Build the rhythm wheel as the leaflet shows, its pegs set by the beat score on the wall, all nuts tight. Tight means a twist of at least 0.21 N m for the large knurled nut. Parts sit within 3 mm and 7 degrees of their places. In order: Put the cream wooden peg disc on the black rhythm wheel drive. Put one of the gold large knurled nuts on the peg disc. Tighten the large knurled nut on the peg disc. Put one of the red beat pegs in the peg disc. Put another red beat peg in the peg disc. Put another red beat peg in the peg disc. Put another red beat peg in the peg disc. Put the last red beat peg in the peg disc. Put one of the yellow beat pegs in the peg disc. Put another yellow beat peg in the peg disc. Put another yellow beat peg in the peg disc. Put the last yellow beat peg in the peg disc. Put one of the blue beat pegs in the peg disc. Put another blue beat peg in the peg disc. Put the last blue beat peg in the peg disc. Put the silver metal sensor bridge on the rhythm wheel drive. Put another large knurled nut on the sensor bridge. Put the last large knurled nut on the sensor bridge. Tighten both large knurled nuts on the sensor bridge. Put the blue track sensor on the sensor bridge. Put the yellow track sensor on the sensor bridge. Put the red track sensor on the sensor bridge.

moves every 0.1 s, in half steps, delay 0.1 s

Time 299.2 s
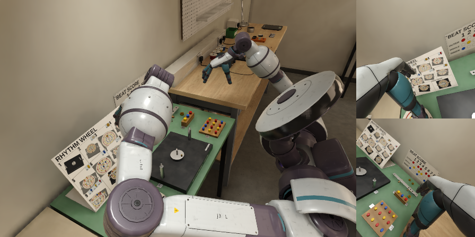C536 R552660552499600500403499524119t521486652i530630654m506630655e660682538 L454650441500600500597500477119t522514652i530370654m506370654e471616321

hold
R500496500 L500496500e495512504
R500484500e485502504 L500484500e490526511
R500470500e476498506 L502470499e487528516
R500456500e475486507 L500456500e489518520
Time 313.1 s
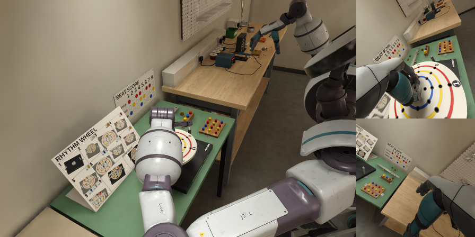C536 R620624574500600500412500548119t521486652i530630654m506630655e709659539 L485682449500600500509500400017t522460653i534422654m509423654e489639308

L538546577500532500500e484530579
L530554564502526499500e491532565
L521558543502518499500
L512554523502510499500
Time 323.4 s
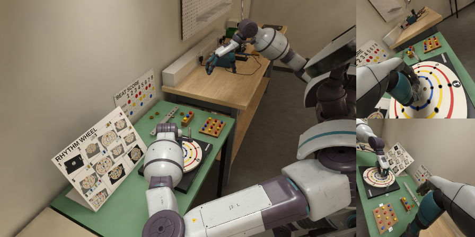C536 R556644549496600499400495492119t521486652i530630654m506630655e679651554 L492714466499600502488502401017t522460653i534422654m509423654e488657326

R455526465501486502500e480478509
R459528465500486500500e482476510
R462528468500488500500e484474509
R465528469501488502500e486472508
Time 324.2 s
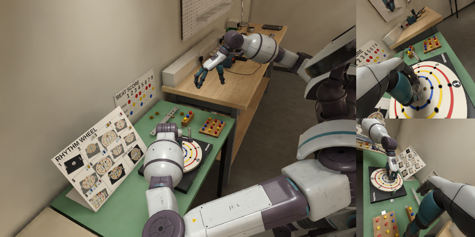C536 R540656536497600500403497475119t521486652i530630654m506630655e671642558 L492714466499600502488502401017t522460653i534422654m509423654e488657326

R481530480500492500500e493476505
R486528482500494500500e497478503
R489530485500494500500e497478503
R491530489500494500500e497476503
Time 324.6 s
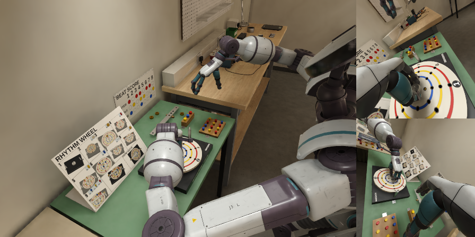C536 R536662532498600500405498469119t521486652i530630654m506630655e669637559 L492714466499600502488502401017t522460653i534422654m509423654e488657326

R492528491e499478503
R495524493500496500500e501478502
R497526493499496498500e496482502
R496524495e501484502
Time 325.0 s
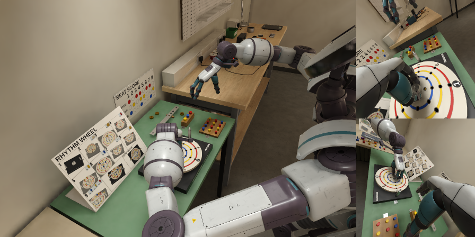C536 R534668530498600500406498466119t521486652i530630654m506630655e668633559 L492714466499600502488502401017t522460653i534422654m509423654e488657326

R498524494499498498500e501486502
R499520498e498486501
R499518498500498500500e503484501
R500516500500498500500e503486501
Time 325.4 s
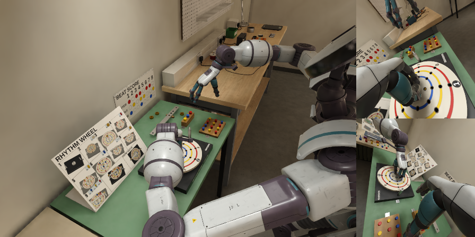C536 R534673529500600500407499464119t521486652i530630654m506630655e668630560 L492714466499600502488502401017t522460653i534422654m509423654e488657326

R502516499e500492500
R502514499e502496499
R502512499e502494499
R502510499502498499500e503492501
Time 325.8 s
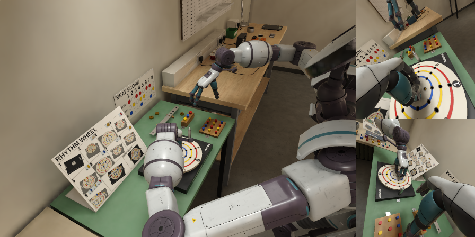C536 R534676529500600500407500463119t521486652i530630654m506630655e668628560 L492714466499600502488502401017t522460653i534422654m509423654e488657326

R502508499e498492501
R500504500500500500500
hold
hold
